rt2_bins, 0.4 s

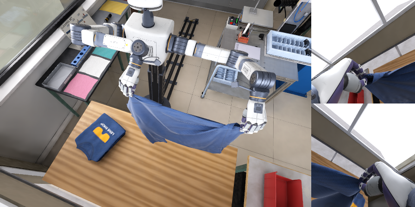R 517 80 652, 25 -3 -97, 96 -11 26, 0, tips 16 42 123, 21 57 126, 4 57 125, -12 52 122, -28 54 109. L 524 626 652, 25 4 -97, -95 -15 -26, 0, tips 16 -44 122, 21 -58 125, 4 -57 124, -12 -54 122, -28 -56 109. Base. Camera 879 338 1333, -45 -16 -88, -32 95 -1

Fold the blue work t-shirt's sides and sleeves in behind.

0 132 128 132 128 125 130 255 128 128 128 128 128 128 128 128 128 128 128 128 128 128 128 132 129 132 129 125 129 255 128 128 128 128 128 128 128 128 128 128 128 128 128 128 128 128 128 128
